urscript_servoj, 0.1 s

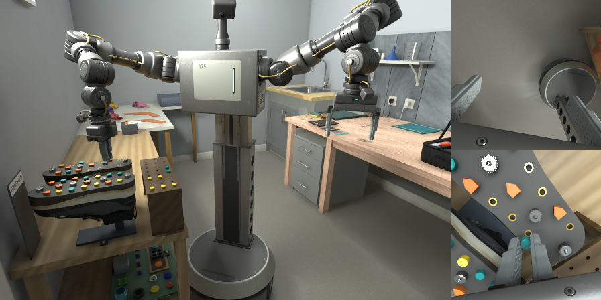R joints 110 32 -119 101 -68 13 -124, 534 -262 225, 0 1 -100, -98 -20 0, 13. L joints -12 122 5 120 -66 23 130, 366 516 328, 0 0 -100, 0 -100 0, 110. Torso joints 802. Base. Camera 1236 421 569, -89 -31 -34, -33 95 -1
servoj([1.9119, 0.5614, -2.0831, 1.7710, -1.1907, 0.2230, -2.1698]) # right
rq_move(225) # right
servoj([-0.2028, 2.1340, 0.0907, 2.0936, -1.1569, 0.4014, 2.2637]) # left
rq_move(0) # left
set_torso([0.802])
set_base([0.000, 0.000, 0.0000])

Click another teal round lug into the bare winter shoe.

servoj([1.9078, 0.5692, -2.1308, 1.6043, -1.1866, 0.2673, -2.3745]) # right
rq_move(255) # right
servoj([-0.2039, 2.1340, 0.0906, 2.0926, -1.1566, 0.4013, 2.2628]) # left
set_base([0.000, 0.000, 0.0002])
